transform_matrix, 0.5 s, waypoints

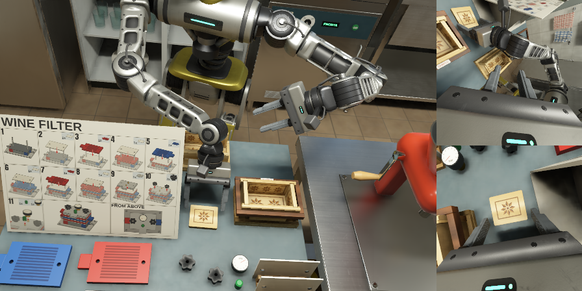R 534 152 29, 48 11 -87, 22 -97 0, 88. L 396 239 258, 9 -78 -61, -38 -60 71, 36. Base. Camera 1053 222 883, -65 -8 -76, -25 96 12
right matrix: 0.846 0.224 0.484 0.534 0.196 -0.975 0.109 0.152 0.497 0.002 -0.868 0.029; gripper: 0.088
left matrix: 0.921 -0.379 0.092 0.396 -0.168 -0.598 -0.784 0.239 0.352 0.706 -0.614 0.258; gripper: 0.036
base: 0.000 0.000 0.000

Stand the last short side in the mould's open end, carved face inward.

right matrix: 0.845 0.225 0.485 0.540 0.196 -0.974 0.110 0.153 0.498 0.002 -0.867 0.017; gripper: 0.048
left matrix: 0.921 -0.379 0.092 0.396 -0.168 -0.598 -0.784 0.238 0.352 0.706 -0.614 0.258
